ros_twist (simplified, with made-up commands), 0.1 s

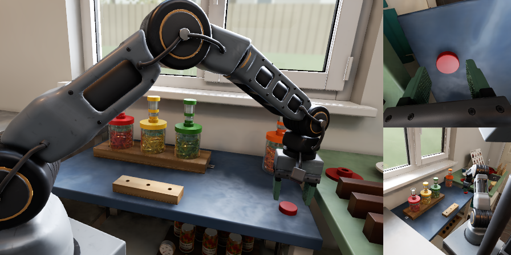R 443 -385 45, -1 0 -100, -19 98 0, 58. Base. Camera -116 -356 338, 88 38 -27, 41 -91 5

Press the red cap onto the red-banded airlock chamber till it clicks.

twist: {linear: {x: -0.002, y: -0.004, z: -0.082}, angular: {x: 0.00, y: 0.00, z: 0.00}}
gripper: {position: 0.054}
cmd_vel: {linear: {x: 0.000, y: 0.000}, angular: {z: 0.00}}
